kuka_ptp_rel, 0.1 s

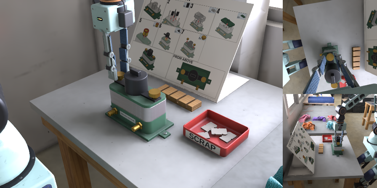R joints 16 8 29 117 -5 56 -82, 409 72 139, -1 0 -100, 99 13 -1, 35. Torso joints 280. Camera -55 -538 513, 57 64 -51, 73 -68 -5

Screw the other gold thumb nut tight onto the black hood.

PTP_REL {A1 1.25, A2 -0.09, A3 1.06, A4 0.16, A5 0.44, A6 -0.23, A7 -12.79}
